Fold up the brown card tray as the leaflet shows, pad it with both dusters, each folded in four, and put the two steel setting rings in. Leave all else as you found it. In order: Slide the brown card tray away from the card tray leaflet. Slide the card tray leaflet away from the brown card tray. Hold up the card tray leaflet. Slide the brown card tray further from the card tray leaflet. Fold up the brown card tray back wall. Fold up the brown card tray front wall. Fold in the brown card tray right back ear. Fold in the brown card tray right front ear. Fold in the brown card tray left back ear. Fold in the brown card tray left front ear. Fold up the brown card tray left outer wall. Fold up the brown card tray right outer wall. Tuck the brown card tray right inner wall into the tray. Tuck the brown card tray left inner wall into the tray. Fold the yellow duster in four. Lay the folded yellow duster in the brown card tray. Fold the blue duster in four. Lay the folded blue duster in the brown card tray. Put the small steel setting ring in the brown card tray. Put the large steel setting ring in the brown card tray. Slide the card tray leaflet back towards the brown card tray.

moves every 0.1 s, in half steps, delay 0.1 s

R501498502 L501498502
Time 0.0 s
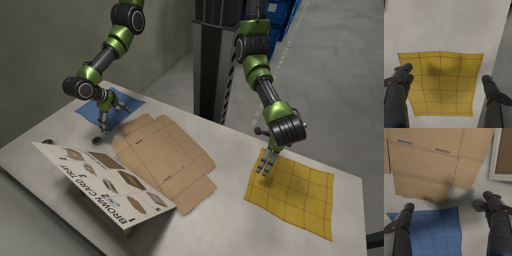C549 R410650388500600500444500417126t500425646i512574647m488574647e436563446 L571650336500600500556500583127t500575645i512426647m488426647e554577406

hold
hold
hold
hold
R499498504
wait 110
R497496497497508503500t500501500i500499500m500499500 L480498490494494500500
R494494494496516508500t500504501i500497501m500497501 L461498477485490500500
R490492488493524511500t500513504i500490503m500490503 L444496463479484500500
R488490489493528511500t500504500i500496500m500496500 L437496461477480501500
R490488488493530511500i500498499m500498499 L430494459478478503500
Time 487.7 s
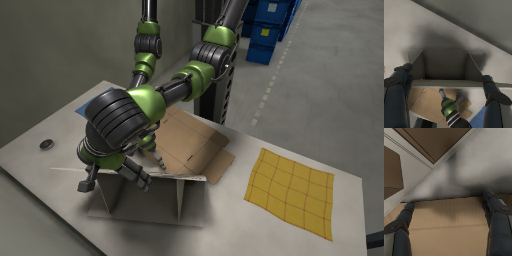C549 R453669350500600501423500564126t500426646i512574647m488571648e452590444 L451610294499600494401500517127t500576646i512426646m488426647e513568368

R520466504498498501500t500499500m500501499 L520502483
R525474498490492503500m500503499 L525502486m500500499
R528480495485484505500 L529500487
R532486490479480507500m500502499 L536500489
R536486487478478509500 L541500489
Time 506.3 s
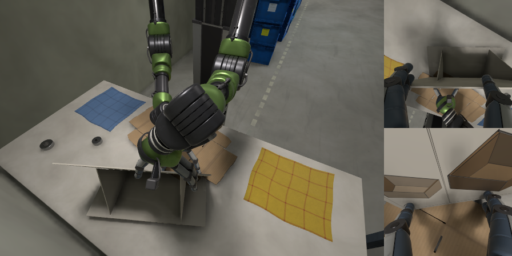C549 R485664331495586450401504517126t500425646i512573647m488574647e464591445 L481607295498600494401499517127t500576646i512426646m488427647e528580372

Ri500486504 Lt500499500m500500501
hold
hold
Ri500487504
Rt500508502
hold
Lt500501500
Rt500507503 Lm500503500
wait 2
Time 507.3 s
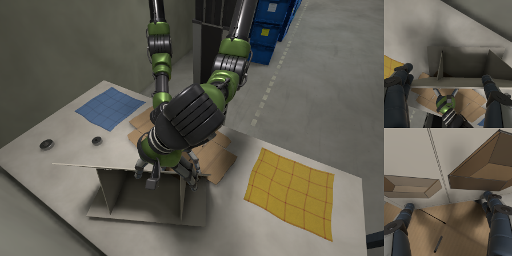C549 R485664331495586450401504517126t500425645i512574647m488574647e464591445 L481607295499600494401500517127t500576645i512426646m488426647e528580372

hold
Ri500487504 Lt500499500
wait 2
Lm500501501
Lm500500501
hold
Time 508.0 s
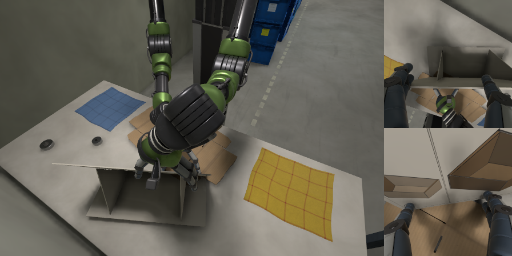C549 R485664331495586450401504516126t500425645i512573646m488574647e464591445 L481607295499600494401499517127t500575645i512426646m488426646e528580372

hold
Rt500506503 Lm500502501
Ri500488504
hold
Ri500488505 Lm500503501
hold
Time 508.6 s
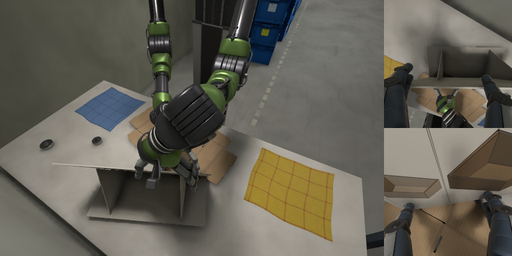C549 R485664331495586450401504516126t500425646i512574647m488574647e464591445 L481607295499600494401500517127t500575645i512426646m488425646e528580372

hold
Lt500500501m500503501
Ri500487504
hold
Rt500507502
Ri500487504
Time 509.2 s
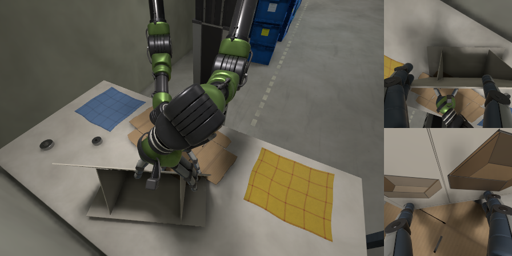C549 R485664331496586450401504516126t500425646i512574647m488574647e464591445 L481607295498600494401499517127t500576646i512426646m488426647e528580372

Ri500487504
Lm500502501
Ri500486504 Lt500498500
hold
Rt500508503i500486504
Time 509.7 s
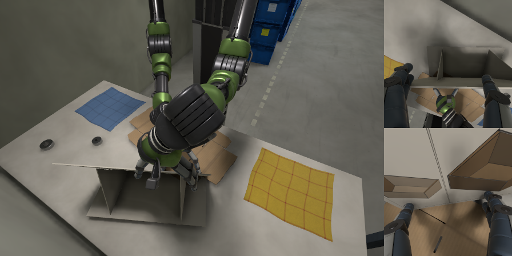C549 R485664331496586450401504516126t500424645i512575646m488574647e464591445 L481607295498600494401499517127t500575646i512426646m488426647e528580372

hold
hold
Ri500485505
Rt500508504
hold
hold
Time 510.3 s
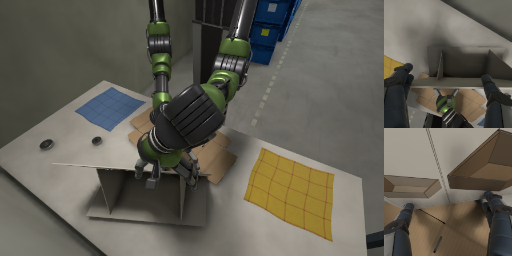C549 R485664331496586450401505516126t500425646i512574646m488574647e464591445 L481607295499600494401500517127t500574646i512426646m488426647e528580372

hold
Lt500501500
hold
Ri500486505
hold
Rt500508502
hold
Rt500508502
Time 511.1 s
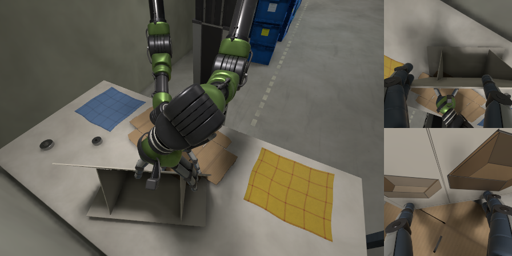C549 R485664331495586450401504517126t500425646i512574647m488574647e464591445 L481607295499600494401500517127t500576645i512426646m488426647e528580372

Lt500499500
hold
hold
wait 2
Ri500486504
Rt500507503i500486504
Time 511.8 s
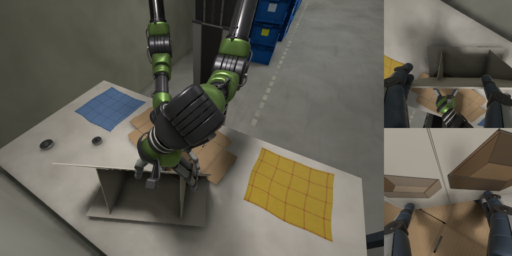C549 R485664331495586450401504517126t500426645i512574647m488574647e464591445 L481607295499600494401500517127t500575645i512426646m488426647e528580372

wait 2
Rt500507503
hold
Lm500502500
Rt500507503
hold
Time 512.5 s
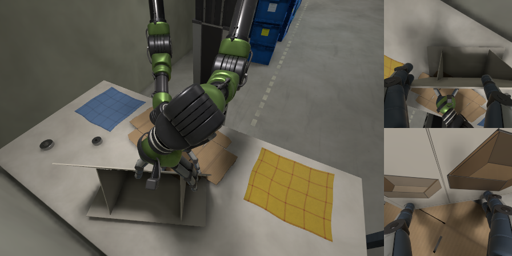C549 R485664331496586450401505517126t500425645i512574647m488574647e464591445 L481607295499600494401500517127t500575645i512426646m488427646e528580372

Lt500501500
Rt500507503 Lm500501501
Ri500487504
Lm500501501
Lm500501501
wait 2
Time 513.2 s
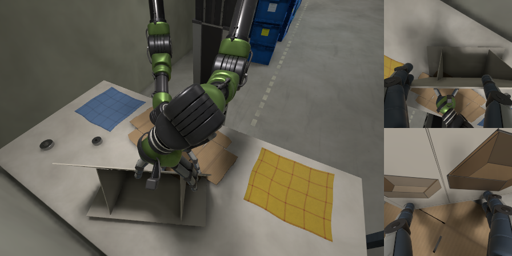C549 R485664331496586450401505516126t500425646i512574646m488574647e464591445 L481607295499600494401499517127t500575646i512426646m488426647e528580372

hold
hold
Ri500487505
Lm500503501
hold
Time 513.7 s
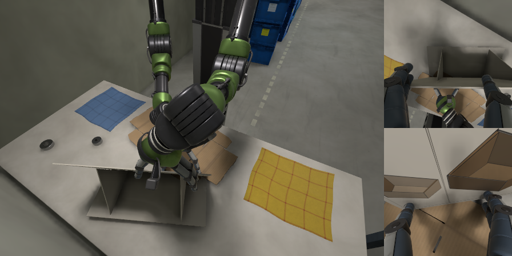C549 R485664331496586450401505516126t500425646i512574647m488574647e464591445 L481607295499600494401500517127t500576645i512426646m488425647e528580372

Lt500499500
hold
hold
Rt500507502i500487504
hold
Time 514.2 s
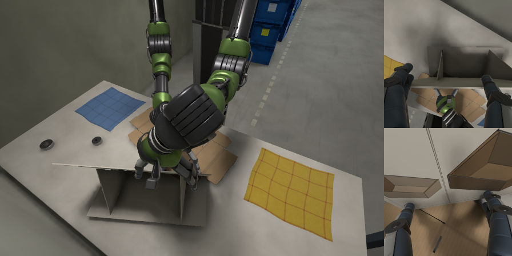C549 R485664331496586450401505516126t500425646i512574647m488574647e464591445 L481607295499600494401500516127t500575645i512426646m488426647e528580372

Rt500506502
Ri500486504
hold
hold
hold
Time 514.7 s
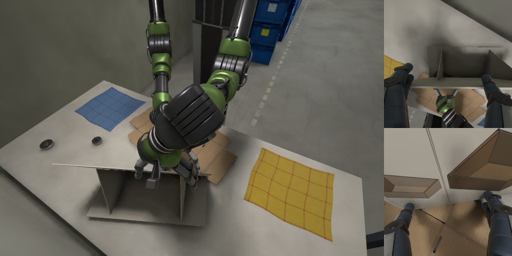C549 R485664331496586450401505516126t500425645i512574647m488574647e464591445 L481607295499600494401500516127t500575645i512426646m488426647e528580372

Rt500507503
hold
Ri500487504 Lm500503500
hold
hold
Lt500500501
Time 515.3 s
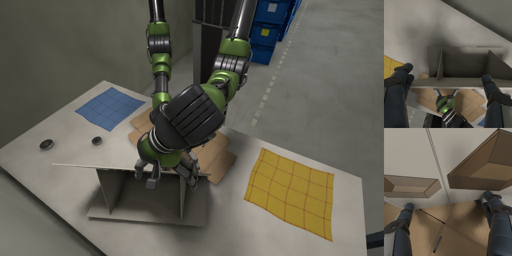C549 R485664331496586450401505516126t500425645i512573646m488574647e464591445 L481607295499600494401500516127t500575645i512426646m488427646e528580372

Lm500501501
hold
Lm500500501
Ri500488505
Lt500499500
hold
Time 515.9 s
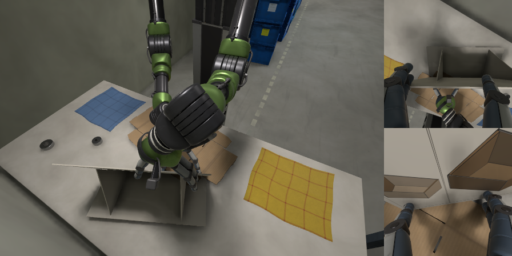C549 R485664331496586450401505516126t500425645i512573647m488574647e464591445 L481607295498600494401499516127t500576646i512426646m488426646e528580372

Rt500507503
Lm500502501
Ri500488504
hold
Ri500488503
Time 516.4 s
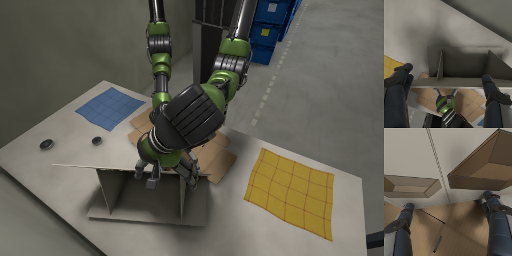C549 R485664331496586450401505516126t500425646i512574647m488574647e464591445 L481607295499600494401500516127t500575646i512426646m488425647e528580372

Lm500503501
hold
Rt500508502 Lt500499500
Rt500508502
hold
hold
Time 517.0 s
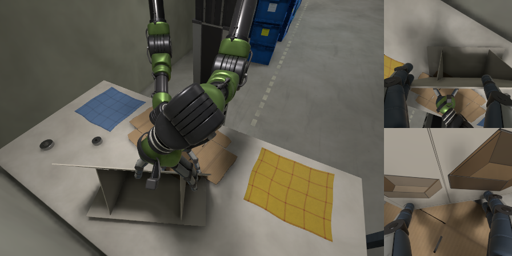C549 R485664331496586450401505516126t500425645i512574646m488574647e464591445 L481607295499600494401500516127t500575645i512426646m488426647e528580372

hold
Rt500507503
hold
Ri500487505
hold
Rt500507503
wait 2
Rt500507503 Lt500501500m500501500
